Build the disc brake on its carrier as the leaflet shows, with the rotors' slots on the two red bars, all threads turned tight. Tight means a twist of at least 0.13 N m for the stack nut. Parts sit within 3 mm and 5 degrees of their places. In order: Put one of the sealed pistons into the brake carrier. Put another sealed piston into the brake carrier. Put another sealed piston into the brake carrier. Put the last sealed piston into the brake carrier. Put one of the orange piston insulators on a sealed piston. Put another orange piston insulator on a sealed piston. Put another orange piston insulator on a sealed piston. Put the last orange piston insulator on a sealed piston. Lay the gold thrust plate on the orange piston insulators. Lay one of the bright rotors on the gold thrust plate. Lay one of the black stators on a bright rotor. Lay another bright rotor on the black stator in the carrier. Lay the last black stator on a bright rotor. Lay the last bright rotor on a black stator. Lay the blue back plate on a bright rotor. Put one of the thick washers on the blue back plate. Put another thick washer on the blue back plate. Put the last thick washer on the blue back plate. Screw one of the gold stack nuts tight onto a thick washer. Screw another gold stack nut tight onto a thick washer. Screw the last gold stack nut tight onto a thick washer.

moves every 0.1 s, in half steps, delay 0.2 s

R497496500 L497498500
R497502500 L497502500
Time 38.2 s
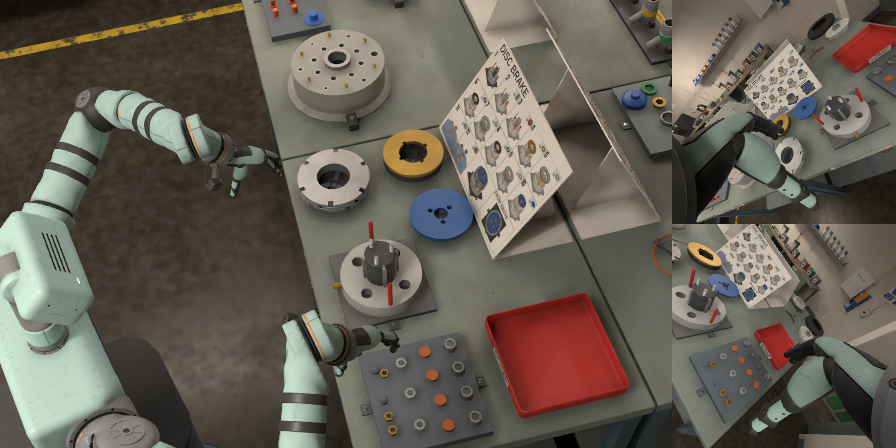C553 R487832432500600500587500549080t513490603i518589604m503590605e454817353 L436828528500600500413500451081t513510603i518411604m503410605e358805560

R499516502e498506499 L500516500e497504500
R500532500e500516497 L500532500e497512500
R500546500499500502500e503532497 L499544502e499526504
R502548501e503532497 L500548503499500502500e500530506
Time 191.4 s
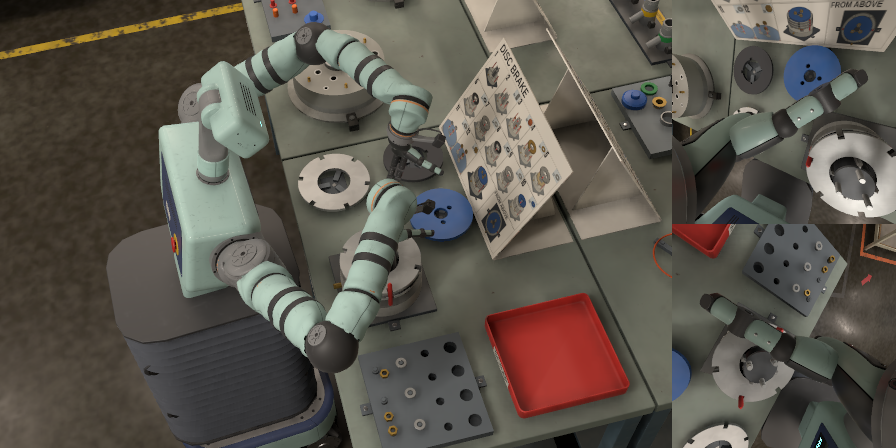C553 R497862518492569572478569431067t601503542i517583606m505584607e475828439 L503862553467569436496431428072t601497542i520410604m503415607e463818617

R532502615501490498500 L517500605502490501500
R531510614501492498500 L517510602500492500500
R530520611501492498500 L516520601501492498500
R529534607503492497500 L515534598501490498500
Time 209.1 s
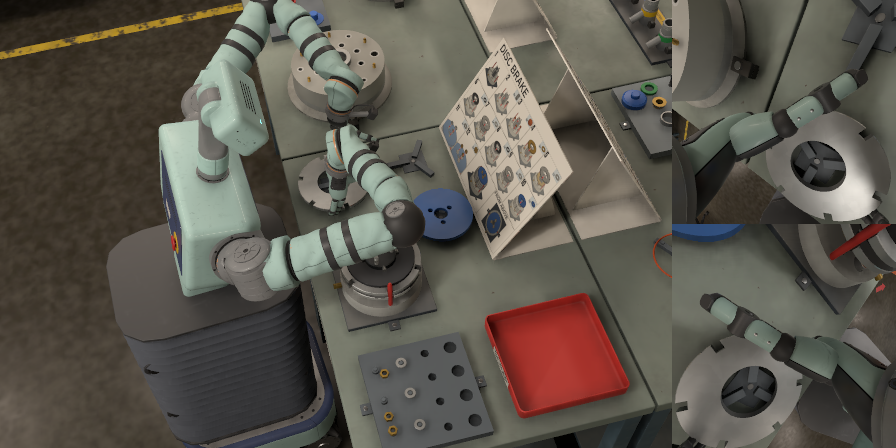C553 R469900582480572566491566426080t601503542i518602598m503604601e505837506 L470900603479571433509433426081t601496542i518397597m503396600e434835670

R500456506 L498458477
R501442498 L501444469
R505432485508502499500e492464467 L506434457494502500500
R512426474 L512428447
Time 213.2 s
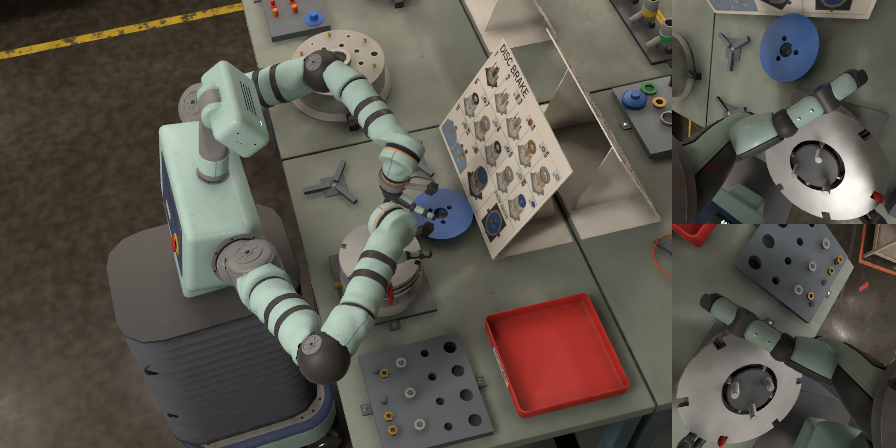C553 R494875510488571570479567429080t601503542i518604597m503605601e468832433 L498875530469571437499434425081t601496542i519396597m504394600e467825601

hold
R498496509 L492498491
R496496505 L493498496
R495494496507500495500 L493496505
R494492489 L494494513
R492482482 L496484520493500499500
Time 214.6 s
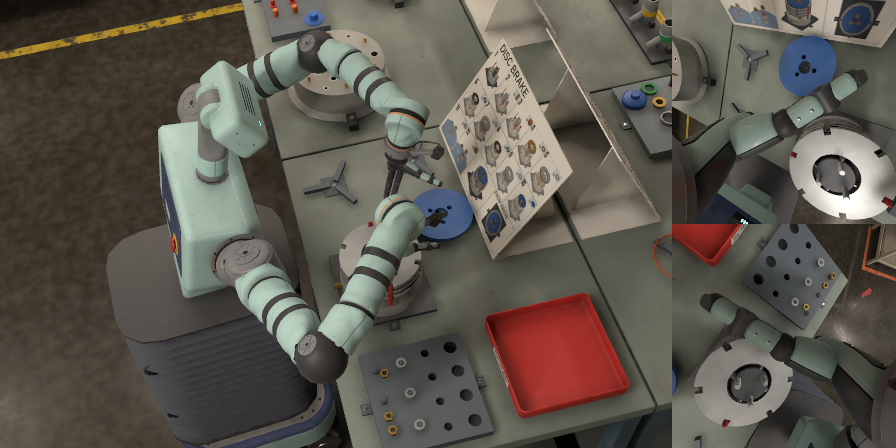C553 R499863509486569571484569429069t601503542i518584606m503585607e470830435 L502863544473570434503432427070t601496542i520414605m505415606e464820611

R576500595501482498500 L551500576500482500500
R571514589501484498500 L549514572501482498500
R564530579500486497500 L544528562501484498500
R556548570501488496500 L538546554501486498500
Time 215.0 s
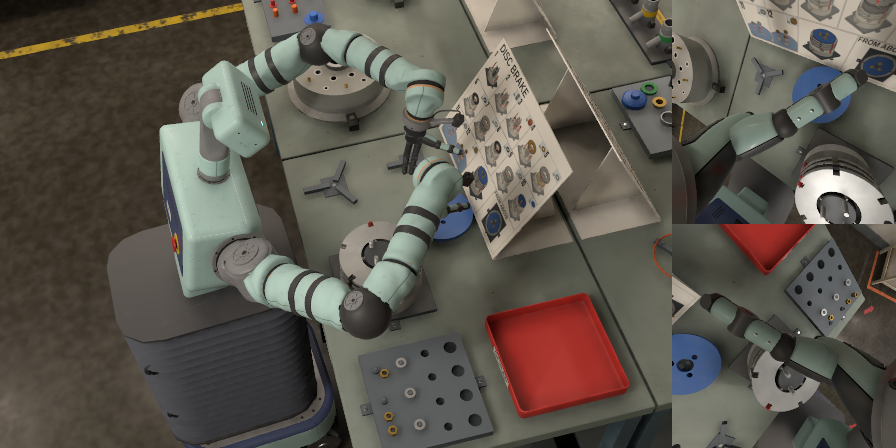C553 R516862528475569568494569428069t601503542i518584606m503585607e489827454 L515862560482569430513431429070t601496542i520414605m505415606e464821617

R548564560503488497500 L533564547500488500500
R538580551501490498500 L527578539500490500500
R528586541501494498500 L519584533501492498500
R522576530501496498500 L513574525501494498500
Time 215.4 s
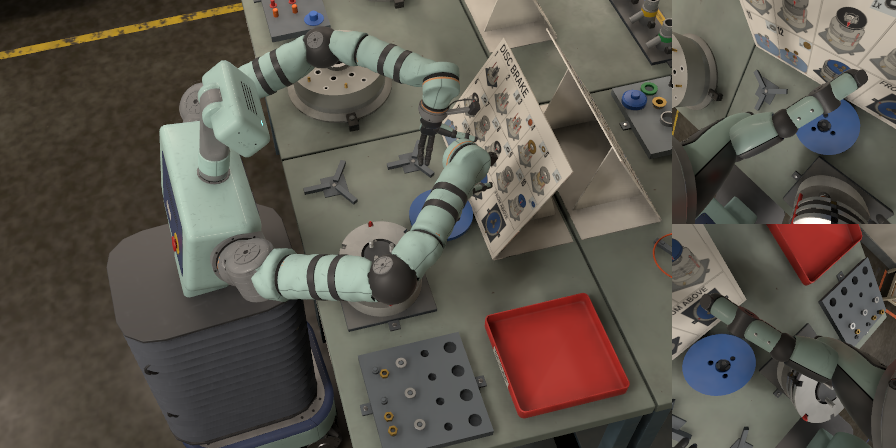C553 R529872543468569565502569427069t601503542i518584606m503585607e499831472 L525873572490569428520431431070t601496542i520414605m505415606e467828621

R514560520 L508556518501494498500
R506540511500498497500 L502538510
R502524504 L499522504
hold
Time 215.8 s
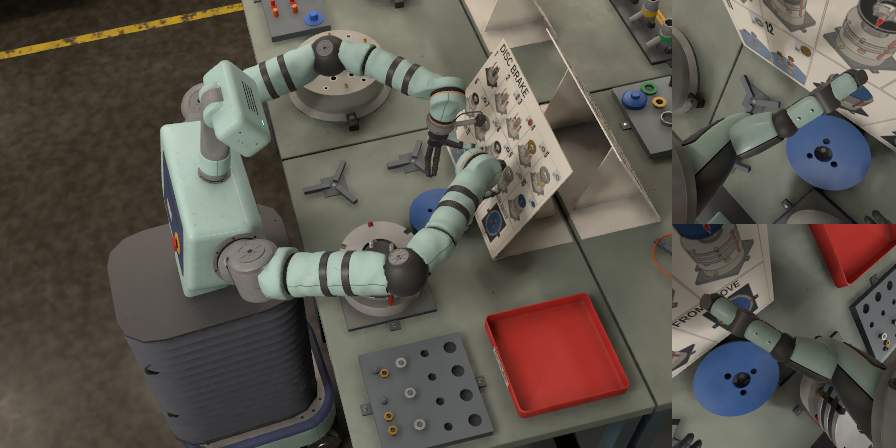C553 R535889551465569563505569428069t601503542i518584606m503585607e504839480 L529889578494569428524431431069t601496542i520414605m505415606e469837625

R497500500 L497500500
hold
hold
hold
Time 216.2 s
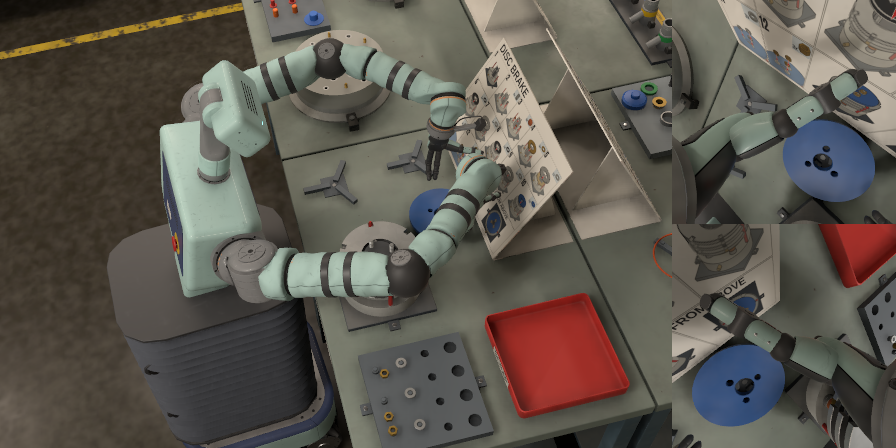C553 R536893551465569563506569428069t601503542i518584606m503585607e505841480 L530893579494570428524431431070t601496542i520414605m505415606e469839625

hold
hold
R495496503 L495496503
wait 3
Li499498499m499497500
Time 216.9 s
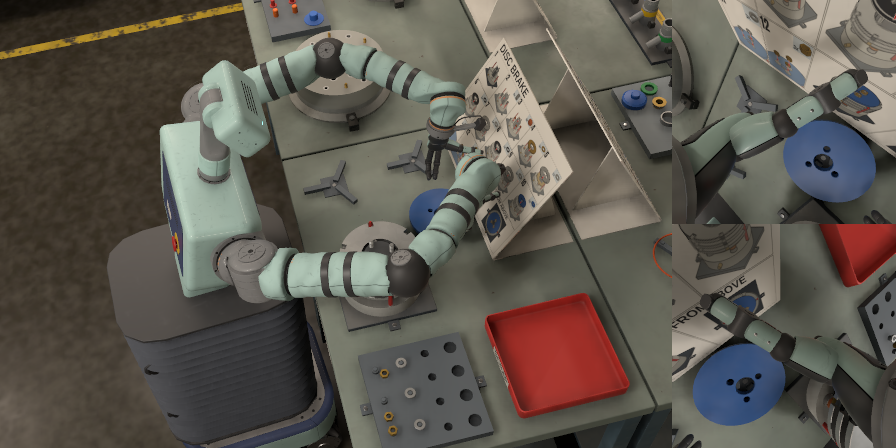C553 R535893551466569563506569428069t601503542i518584606m503585607e505841480 L530893579494570428524431431070t601496542i520414605m505415606e469839625

Li498496498m499494499
Li498495498m499494499
Li499498499m499495499
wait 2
Li500501501
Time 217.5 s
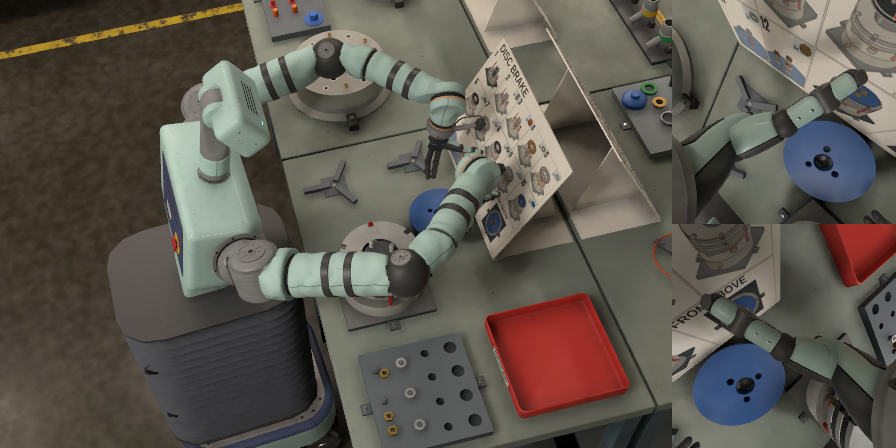C553 R535893551466569563506569428069t601503542i518584606m503585607e505841480 L530893579494570428524431431075t601496542i518410603m504409605e469839625

hold
Li500499500
Li500498499
hold
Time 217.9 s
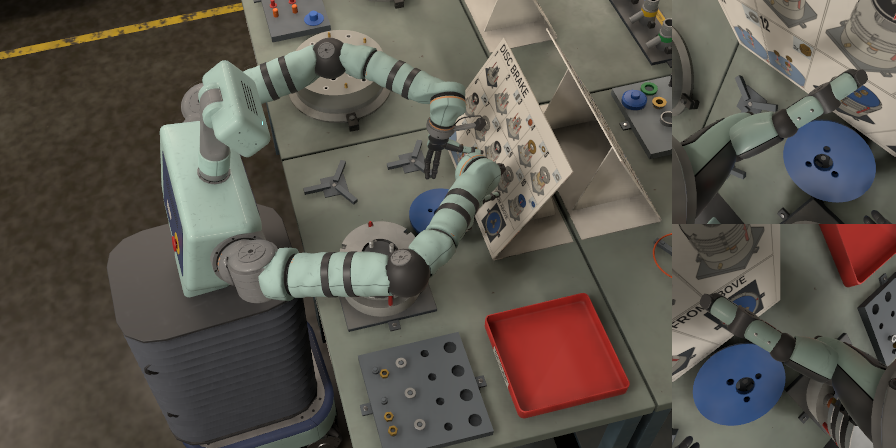C553 R535893551466569563506569428069t601503542i518584606m503585607e505841480 L530893579494570428524431431075t601496542i518411604m503407605e469839625

hold
Ri500505498m500504498
Ri500507498m500506498
Rm500506498
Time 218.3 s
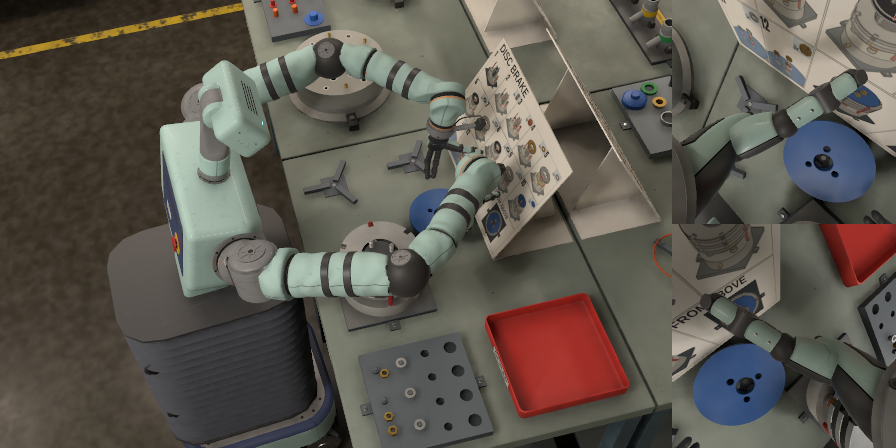C553 R535893551466569563506569428069t601503542i518584606m503585607e505841480 L530893579494570428524431431076t601496542i518409603m503407605e469839625

Ri500504499
hold
hold
Rm500501500
hold
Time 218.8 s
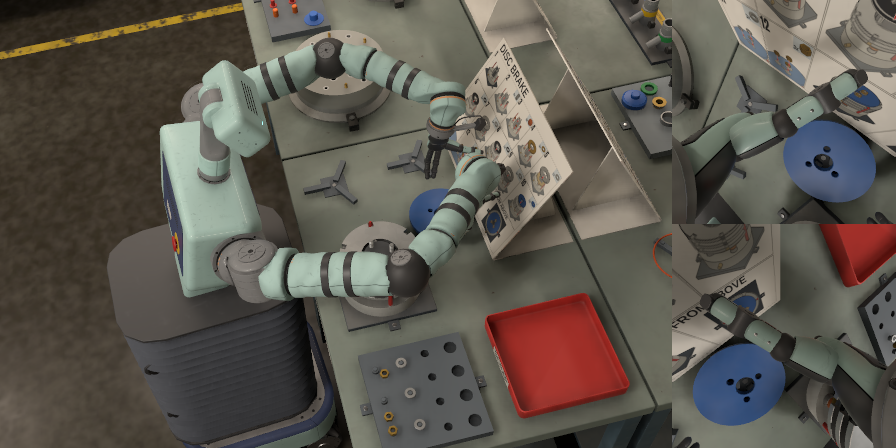C553 R535893551466569563506569428075t601503542i518591603m503592605e505841480 L530893579494570428524431431076t601496542i518408603m503407605e469839625

hold
R496508502 L496510499
R495520506501500498500 L497522495
R495530506 L497530492
R495532506 L497532492
R495522509 L497522492
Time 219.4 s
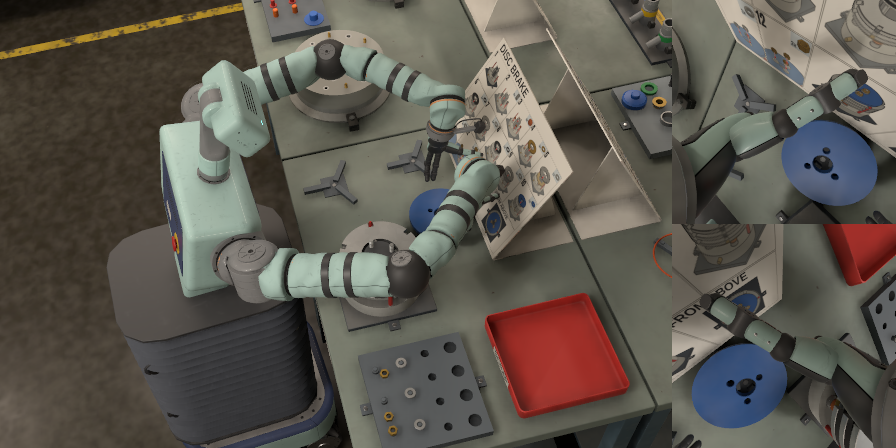C553 R535895552466569563506569428076t601503542i518591604m503593605e505843480 L530895578494570428524431431076t601496542i518408603m503407605e470840625

R494508510 L497508492
R493498515 L499500489
R493494518 L499496483
R493494520 L501494480i500502501
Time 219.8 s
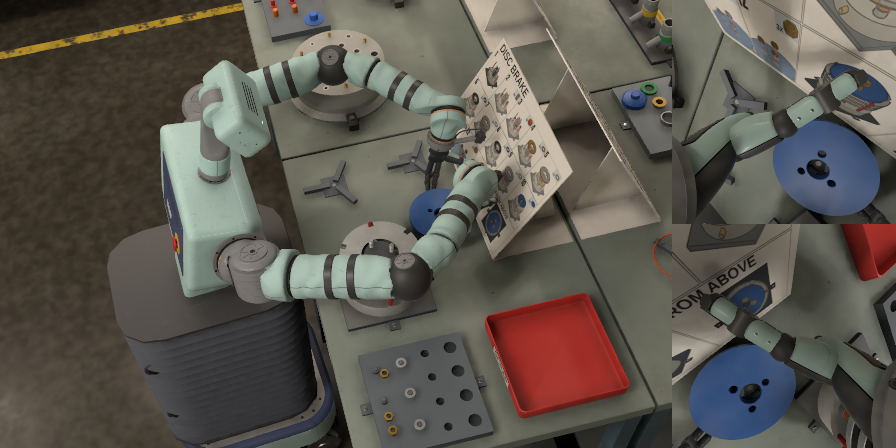C553 R535901554466569564506569428076t601503542i518591604m503593605e506846481 L530901576494570428524431431076t601496542i518408603m503407605e471843624

R492494525i500497501m501496500 L500494479i500507503m500503501
R490494523i500491504m502490502 L500496479i500507503m501509503
R492496522i501487505m502485503 L499496480m501513505
Li501510505m501515505
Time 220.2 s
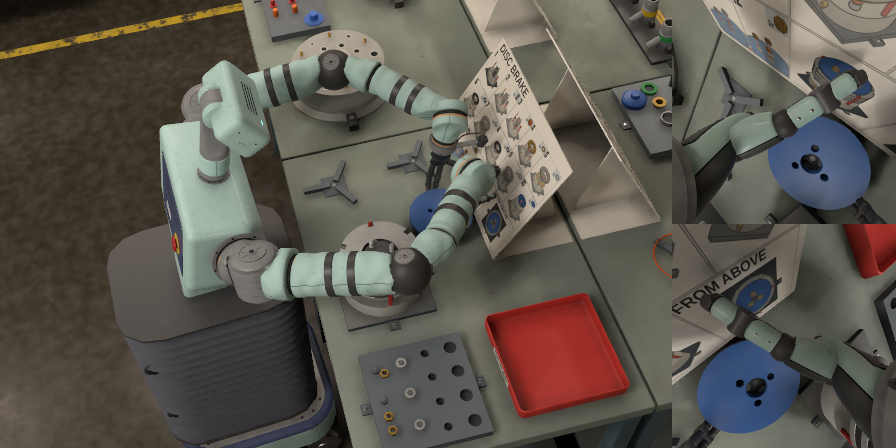C553 R534900557466570563506568427080t601503542i518598600m503600603e506845484 L531900573494571429524432430081t601496542i518401600m503401602e471844620

hold
hold
R493494515 L498496487
R493490515 L498492487
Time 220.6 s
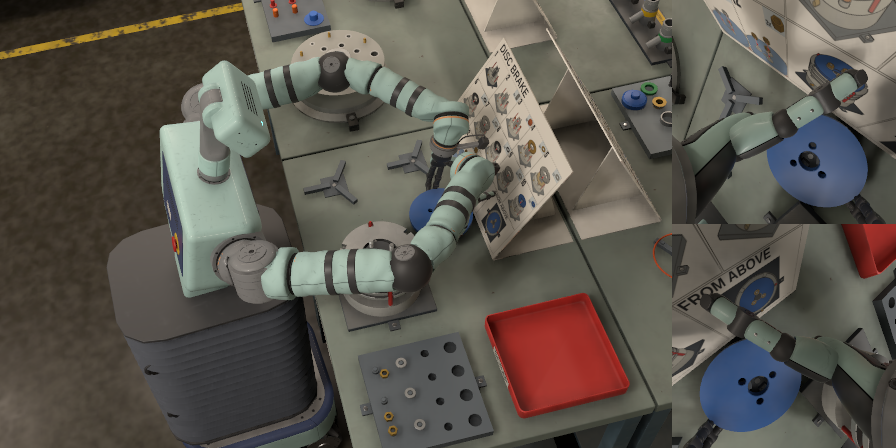C553 R534900557466571562506567426080t601503542i518601599m503602601e507845486 L531900572494572430524433429081t601496542i518398598m503397602e472843619

R493482515 L498482487
R491468513 L496470486
R485450511i499485507 L490454484
R482436508504502501500 L487438481493502499500
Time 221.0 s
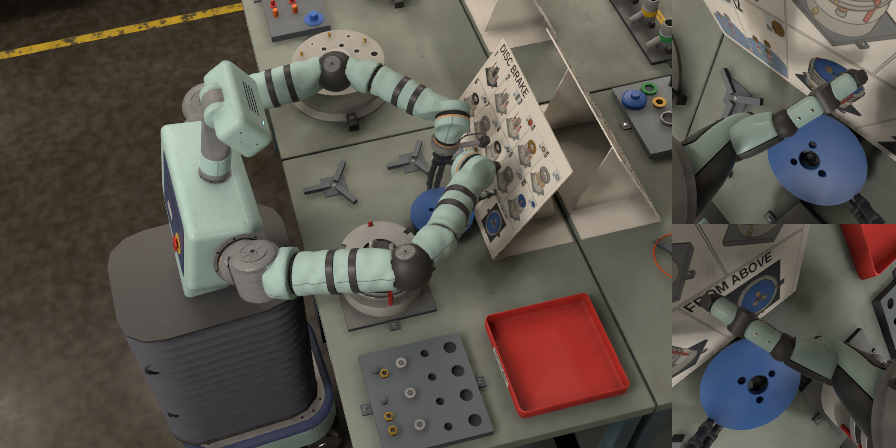C553 R534899558466571562506567426080t601503542i519601599m504602601e506844486 L531898573494571430524433430081t601496542i519398598m503396602e472843618

R480422501504504501500 L486422477493504499500
R477412496 L484410470494504498500
R472408489507504501500 L479406463496506499500
R465406483506508502500 L471406457494508500500
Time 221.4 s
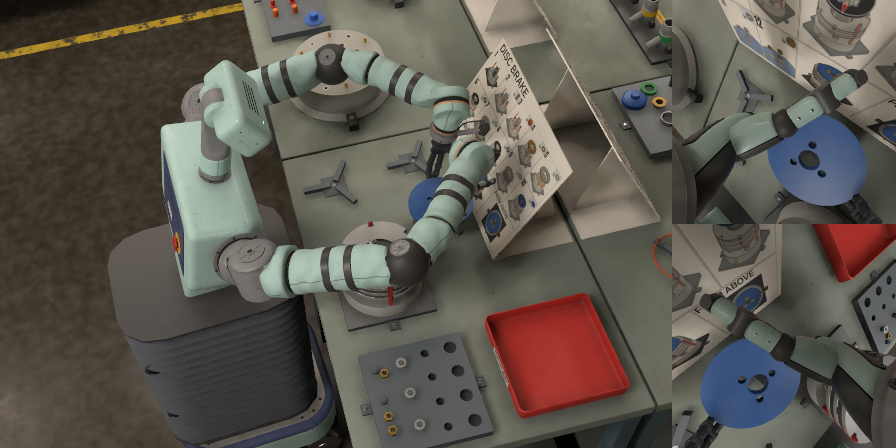C553 R533885556468571563505567426080t601503542i519601598m504603601e505838484 L530885571493571430523433430081t601496542i519398598m504396602e470836617

R456418472504510501500 L464418447493512499500
R446434464504512501500 L456434438493514499500
R439454452504516501500 L450454427494518500500
R432468444504520501500 L443470416494520500500
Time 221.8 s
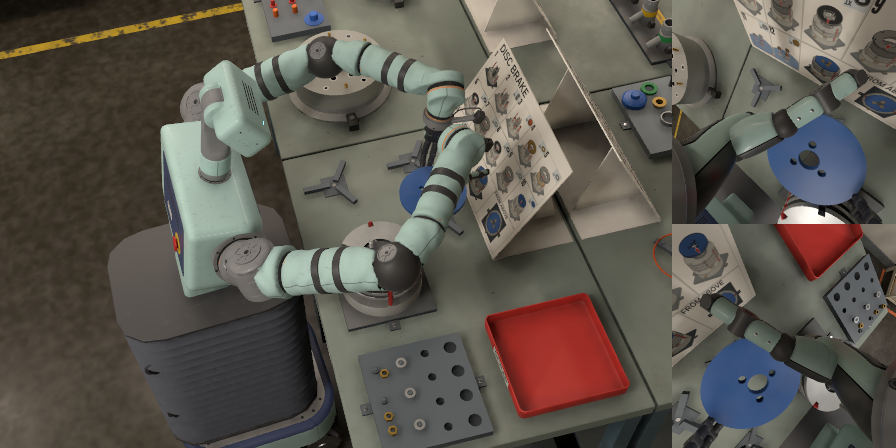C553 R526868549472571565500568426080t601503542i519601598m504603601e500829476 L524868563488571431518433428081t601496542i519397598m503396602e467826612

R426482436506520502500 L437484411494522500500
R422490432506520502500 L433490407494522500500
R423494433504522501500 L433494407494522500500
R426494436504520501500 L434494411493522502500
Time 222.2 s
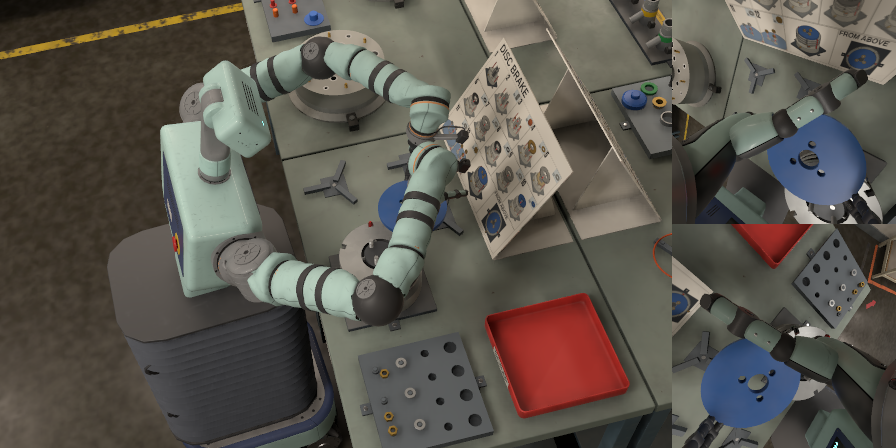C553 R512863533483570569489568428080t601503542i519602598m504603601e491827458 L513863548478571434507433426081t601496542i519397597m503395601e465821607

R435494446504518501500 L441494422493520502500
R448496460504514501500 L449494434493516502500
R464496477503510500500 L463494452493510502500
R479496490503506500500 L474494466494506500500
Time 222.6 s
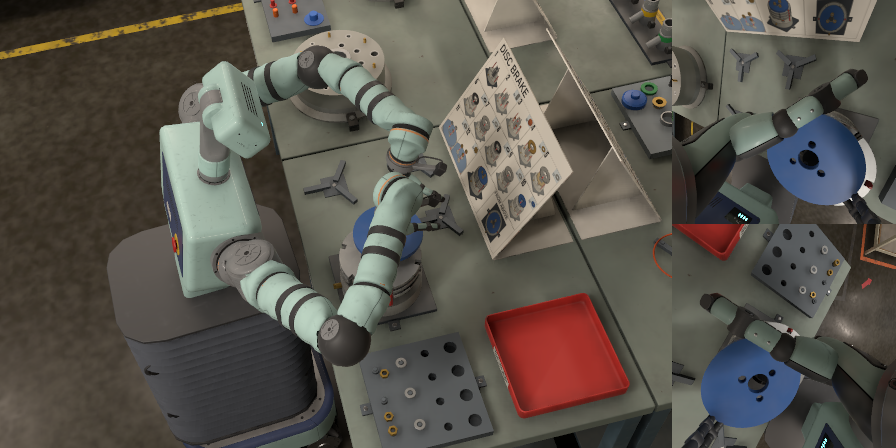C553 R498863518493570571478568430080t601503542i519602598m504603601e477829440 L501863532467571438496433426081t601496542i519397597m503395601e464820599

R490496502 L482496479494504500500
hold
L491494489493500502500
hold
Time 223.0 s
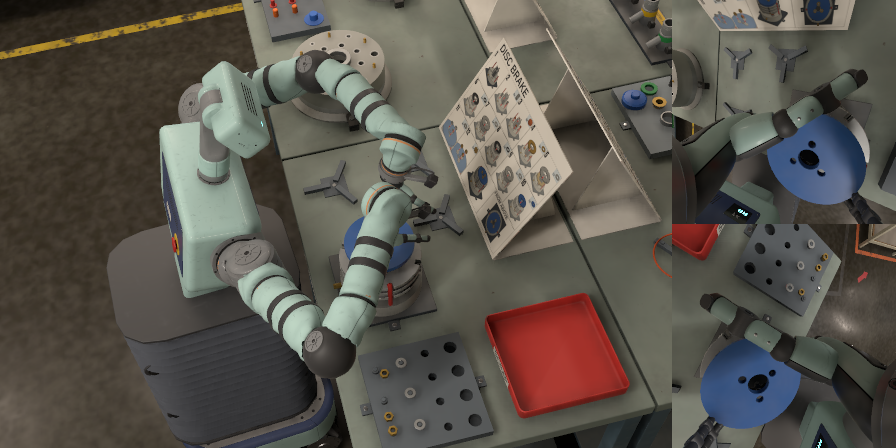C553 R494863513496571571475568431080t601503542i519602598m504603601e470830435 L497863528465571439492433426081t601496542i519397597m503395601e464820595

hold
R498498511 L488500487
R499504510 L489506485
R499512510 L492512485
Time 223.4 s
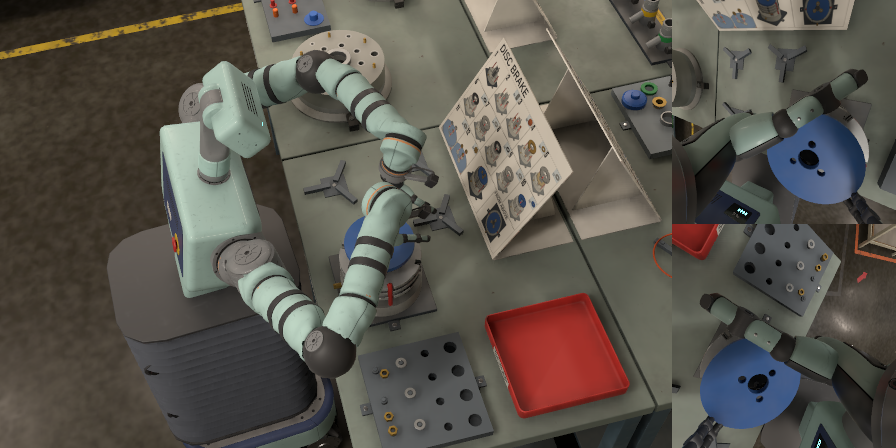C553 R494863513495571570475567431080t601503542i519602598m504603601e470830435 L498863527465571439493433426081t601496542i519397597m503395601e464820595

R499518510 L491518486
R499522510 L489522488
R499522513 L491522489
R499516513 L491518489
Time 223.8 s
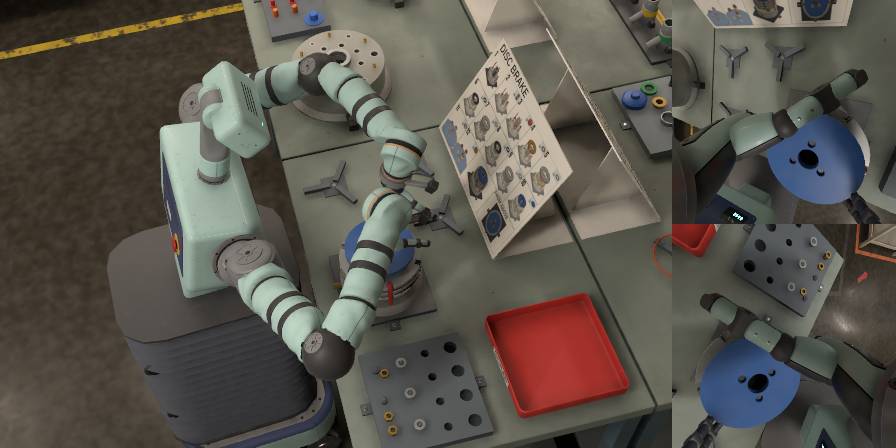C553 R494868513495571570475567431080t601503542i519602598m504603601e470831435 L498867527465571439493433426081t601496542i519396597m503394601e465822595

R498508511 L488510489
R498502511 L488502489
hold
hold
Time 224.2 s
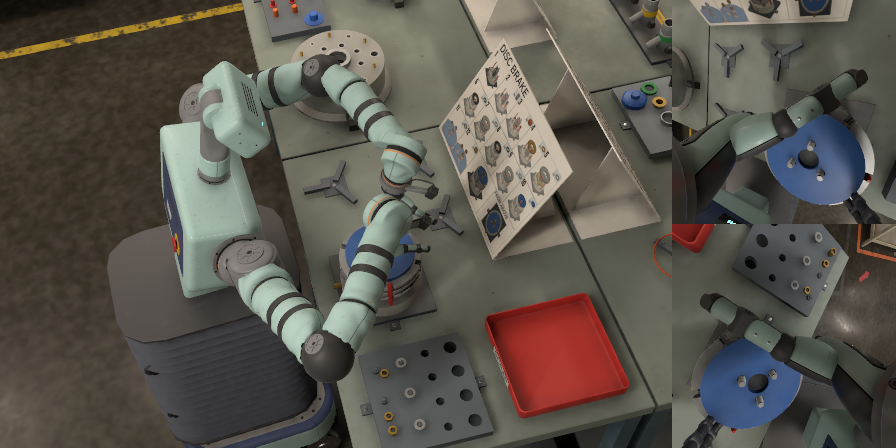C553 R494872513495571570475567431080t601503542i519602598m504603601e469832434 L498871527465571439492433426081t601496542i519396597m503395601e466824596

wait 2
R498496509 L491496492
R497494503 L493496499
R495492496 L495494509
R492490488 L497490519
